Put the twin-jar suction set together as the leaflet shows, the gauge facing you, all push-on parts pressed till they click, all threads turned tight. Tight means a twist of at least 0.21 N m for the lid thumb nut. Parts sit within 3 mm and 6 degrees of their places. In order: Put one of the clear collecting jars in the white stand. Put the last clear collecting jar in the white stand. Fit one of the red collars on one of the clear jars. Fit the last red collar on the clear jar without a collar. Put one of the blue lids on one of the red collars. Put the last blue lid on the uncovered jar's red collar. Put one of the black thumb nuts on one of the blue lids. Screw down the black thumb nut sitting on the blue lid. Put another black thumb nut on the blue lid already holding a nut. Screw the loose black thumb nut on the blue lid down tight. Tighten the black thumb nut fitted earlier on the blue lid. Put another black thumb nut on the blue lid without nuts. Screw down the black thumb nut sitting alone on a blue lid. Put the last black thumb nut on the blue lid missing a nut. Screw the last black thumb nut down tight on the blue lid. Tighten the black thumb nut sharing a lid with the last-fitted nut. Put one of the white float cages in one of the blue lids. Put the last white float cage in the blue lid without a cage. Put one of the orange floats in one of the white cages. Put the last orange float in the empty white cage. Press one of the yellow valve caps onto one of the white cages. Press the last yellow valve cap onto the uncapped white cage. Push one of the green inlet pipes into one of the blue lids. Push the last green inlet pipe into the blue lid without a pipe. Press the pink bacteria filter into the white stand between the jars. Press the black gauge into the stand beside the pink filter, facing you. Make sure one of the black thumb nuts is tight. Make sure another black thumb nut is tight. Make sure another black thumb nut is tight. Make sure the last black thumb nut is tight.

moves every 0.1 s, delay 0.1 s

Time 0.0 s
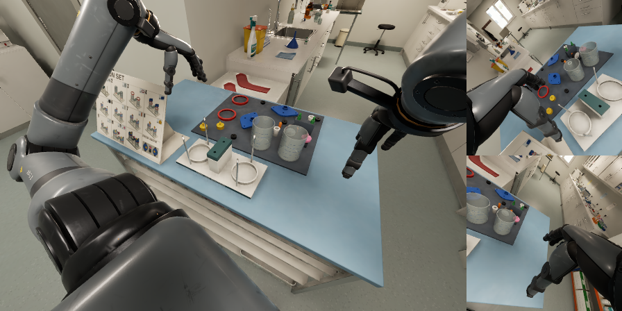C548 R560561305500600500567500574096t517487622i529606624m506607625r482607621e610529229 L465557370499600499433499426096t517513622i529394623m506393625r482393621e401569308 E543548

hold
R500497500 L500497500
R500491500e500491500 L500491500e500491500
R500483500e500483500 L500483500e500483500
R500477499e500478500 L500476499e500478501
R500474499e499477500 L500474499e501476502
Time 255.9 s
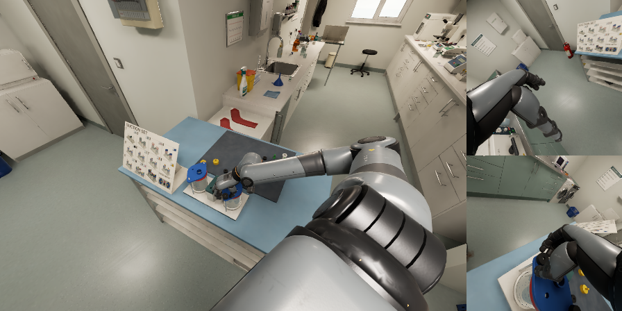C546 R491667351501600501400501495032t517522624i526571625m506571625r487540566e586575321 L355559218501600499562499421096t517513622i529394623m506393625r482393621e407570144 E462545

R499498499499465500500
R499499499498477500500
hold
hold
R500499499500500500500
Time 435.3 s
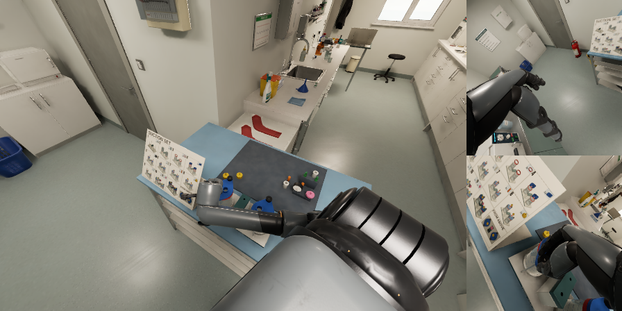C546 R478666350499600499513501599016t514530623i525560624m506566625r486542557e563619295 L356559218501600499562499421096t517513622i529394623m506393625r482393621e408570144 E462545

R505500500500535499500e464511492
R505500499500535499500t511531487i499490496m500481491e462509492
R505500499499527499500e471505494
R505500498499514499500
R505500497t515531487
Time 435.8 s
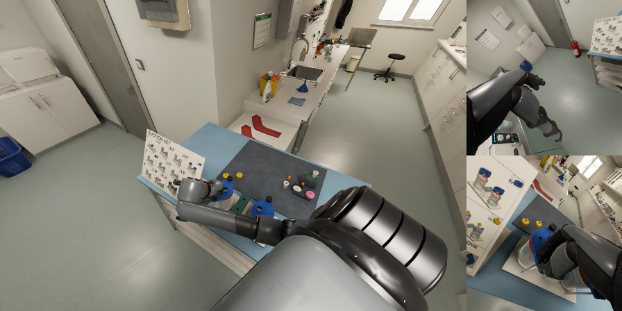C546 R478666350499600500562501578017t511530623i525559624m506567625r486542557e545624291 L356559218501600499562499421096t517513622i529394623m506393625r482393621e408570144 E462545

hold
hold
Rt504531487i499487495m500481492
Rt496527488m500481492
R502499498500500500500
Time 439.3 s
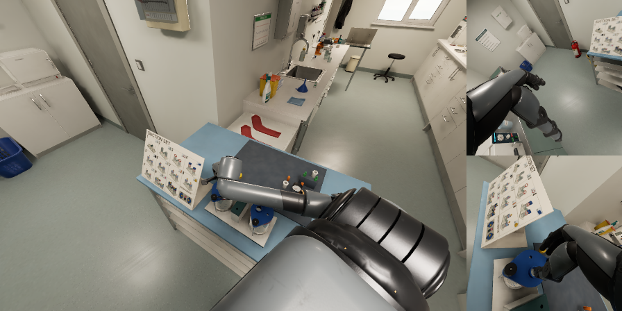C546 R486653362500600499463501593038t517520624i526574625m506574625r487540566e576608303 L355558218501600499562499421096t517513622i529394623m506393625r482393621e407570145 E462545

R511498515500472501500
R511498515500472501500
R511499515500472500500
R510501516500472500500
R510503516500472501500
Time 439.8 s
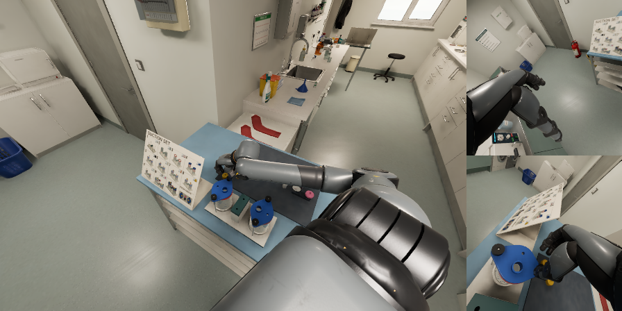C546 R491652370501600500420501560038t517520624i526574625m506574625r487540566e587591311 L355558218501600499562499421096t517513622i529394623m506393625r482393621e407570145 E462545

R509505515500472501500
R508507512500474500500
R505509508500480500500
R502510504499486500500
R501506501499492500500
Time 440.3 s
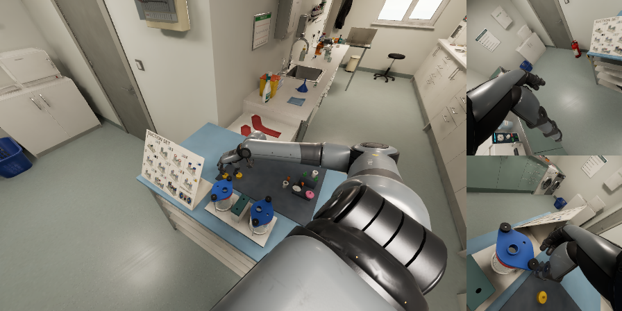C546 R495656375500600500402500519038t517520624i526574625m506574625r487540566e585578320 L355558218501600499562499421096t517513622i529394623m506393625r482393621e407570144 E462545

hold
R500500499
hold
hold
Re500510495
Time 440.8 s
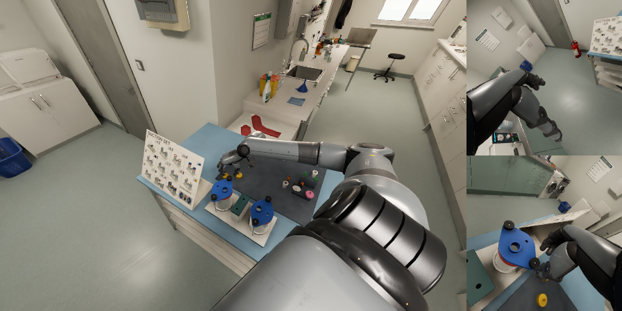C546 R495657376500600499401500515038t517520624i526574625m506574625r487540566e584580321 L355558218501600499562499421096t517513622i529394623m506393625r482393621e407570145 E462545

Re499524488
Re497531484
Re494532483
Re491532482
Re488532482
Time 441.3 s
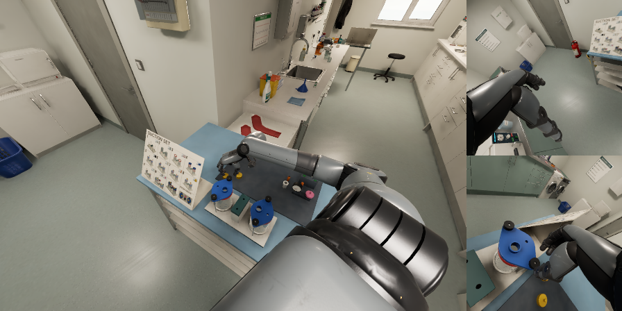C546 R495657376500600499401500515038t517520624i526574625m506574625r487540566e582591315 L355558218501600499562499421096t517513622i529394623m506393625r482393621e407570144 E462545

R500501500e485531482
Re481530482
Re486520487
L500500500
R500500500
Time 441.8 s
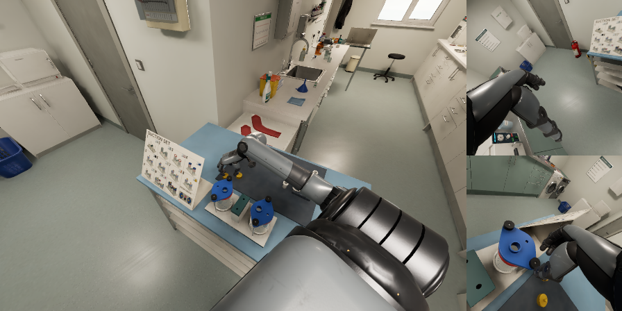C546 R495657376500600499401500515038t517520624i526574625m506574625r487540566e575607306 L355558218501600499562499421096t517513622i529394623m506393625r482393621e407570144 E462545

hold
hold
R499506500t500501500i500499500m500499500
R499512500
R499515500501500500500i500499500
R499514500
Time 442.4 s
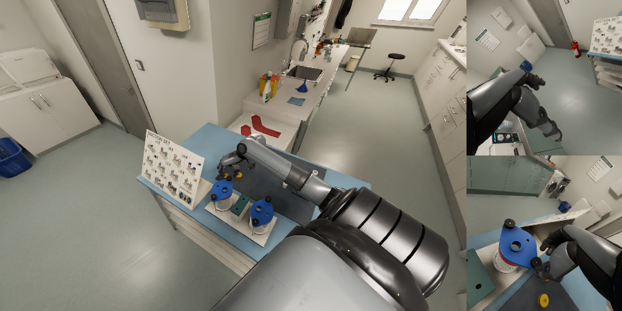C546 R495660376500600499401500515037t517520624i526574625m506574625r487540566e574608306 L355558218501600499562499421096t517513622i529394623m506393625r482393621e407570145 E462545

R500513499
R501511500
hold
R500502500
hold
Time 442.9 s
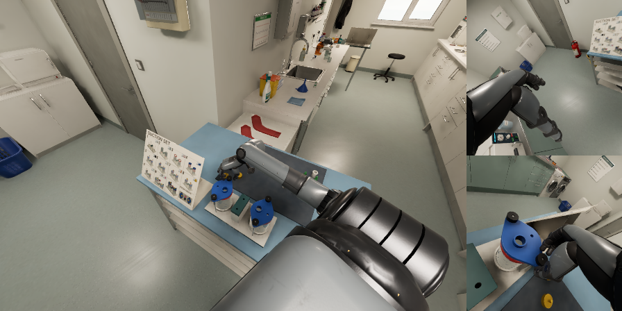C546 R495666376500600500401500515036t517521624i526573625m506573625r487540566e572609305 L355558218501600499562499421096t517513622i529394623m506393625r482393621e407570144 E462545

hold
Rt500504500i500496500m500497500
R500499500t500506500i499494500m500495500
Ri499494500m500495500
R500500500500501500500t500505500i499494500m500495500
Rt500505500i499494500m500495500
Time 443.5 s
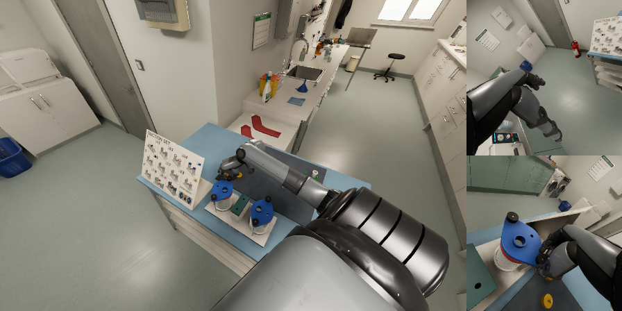C546 R495666376500600500401500515026t517526624i525567625m506568625r487540566e572609305 L355558218501600499562499421096t517513622i529394623m506393625r482393621e407570144 E462545

R500500500500501500500t500500499i499494500m500495500
R500500500500501500500i500499499m500495500
R500500500500504500500m500495500
R500500500500514500500t500501500i500497499m500499500
R500500500500525500500t501513497i499490498m500496497r500500499
